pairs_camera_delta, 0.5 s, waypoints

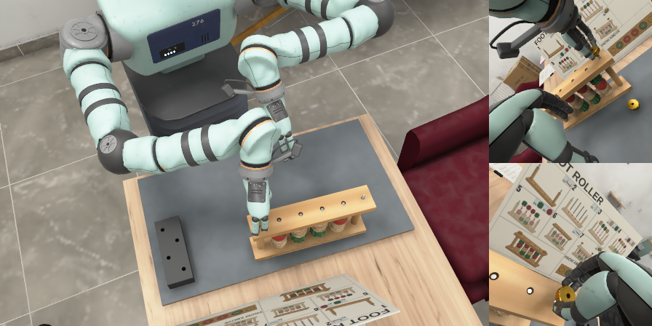R 36 114 966, 7 48 87, -10 88 -47, 22, tips 12 22 104, 18 56 106, 3 58 105. L 74 -43 1041, 5 51 86, -49 -74 47, 66, tips 13 0 105, 17 -79 106, 4 -79 106. Camera 1077, -5 -50 -86

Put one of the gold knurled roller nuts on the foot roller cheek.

R: position x=-2 y=+2 z=+1 grip=-15 thumb thumb_x=+0 thumb_y=+5 thumb_z=-1 index index_x=+0 index_y=-2 index_z=+0 middle middle_x=+0 middle_y=-4 middle_z=-1 | L: position x=+0 y=+0 z=+0 thumb thumb_x=+0 thumb_y=+1 thumb_z=+0 index index_x=+0 index_y=+0 index_z=+0 middle middle_x=+0 middle_y=-1 middle_z=+0
